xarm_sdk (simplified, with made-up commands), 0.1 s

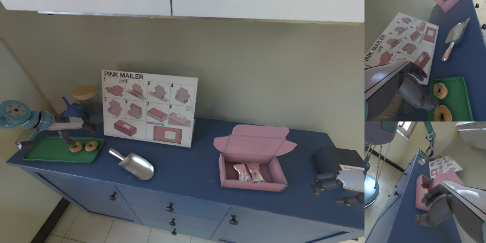R 381 -356 920, 4 10 -99, 34 93 11, 36, tips 15 21 125, 21 72 125, 4 72 125. L 476 485 882, 13 8 -99, -70 71 -4, 63, tips 15 -8 125, 21 -86 125, 4 -86 125. Base. Head 10 44. Camera 152 15 1361, 71 13 -69, 18 -98 0
right.set_servo_cartesian([380.6, -356.1, 920.3, 173.8, 0.0, 159.9])
right.set_gripper_position(318)
right.move_thumb(14.9, 21.2, 124.6)
right.move_index(21.1, 71.8, 125.4)
right.move_middle(4.1, 72.4, 125.3)
left.set_servo_cartesian([475.7, 485.0, 882.4, -178.0, 8.6, -135.2])
left.set_gripper_position(561)
left.move_thumb(14.9, -7.7, 124.8)
left.move_index(20.8, -86.0, 125.1)
left.move_middle(4.1, -86.1, 125.1)
base.move(0.0, 0.0, 0.0)
head.move(10.1, 43.9)

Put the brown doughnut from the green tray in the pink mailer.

right.set_servo_cartesian([380.2, -356.3, 920.5, 173.7, 0.0, 159.9])
right.set_gripper_position(316)
right.move_thumb(15.0, 21.3, 124.3)
right.move_index(21.1, 72.6, 125.0)
right.move_middle(4.1, 72.2, 125.2)
left.set_servo_cartesian([475.5, 485.1, 882.4, -178.2, 9.0, -135.2])
left.set_gripper_position(560)
left.move_thumb(15.5, -8.5, 124.4)
left.move_index(20.9, -86.3, 125.0)
left.move_middle(4.0, -85.9, 125.1)
